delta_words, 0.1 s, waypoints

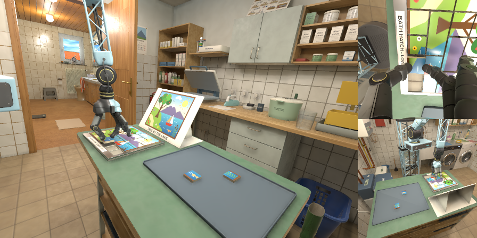R -316 303 741, 0 100 -1, 71 1 70, 24, tips 0 -25 176, 30 106 172, 0 22 178, -30 95 177. Base. Camera 363, 2 26 97, 100 -8 0

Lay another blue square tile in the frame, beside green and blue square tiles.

R down 7 cw 1 close 15t500507498i500502499m500488496r500501500 B500500500
